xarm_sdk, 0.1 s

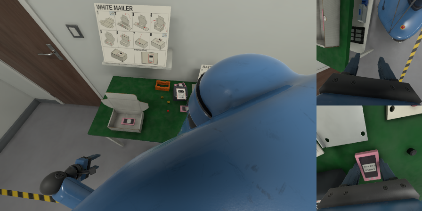R 256 -510 20, 13 12 -98, -72 69 -1, 55. L 339 219 97, 19 -35 -92, -66 65 -38, 54. Base. Camera 82 -43 800, 39 -32 -86, -63 -77 0
right.set_servo_cartesian([255.6, -509.6, 20.5, -179.3, 10.6, -133.8])
right.set_gripper_position(502)
left.set_servo_cartesian([339.4, 218.9, 97.1, -157.6, -6.1, -137.1])
left.set_gripper_position(486)
base.move(0.0, 0.0, 0.0)

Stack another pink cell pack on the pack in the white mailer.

right.set_servo_cartesian([268.2, -480.8, 55.2, -176.2, 9.8, -134.3])
right.set_gripper_position(457)
left.set_servo_cartesian([339.5, 219.2, 97.2, -157.6, -6.1, -137.1])
base.move(0.0, 0.2, 0.0)
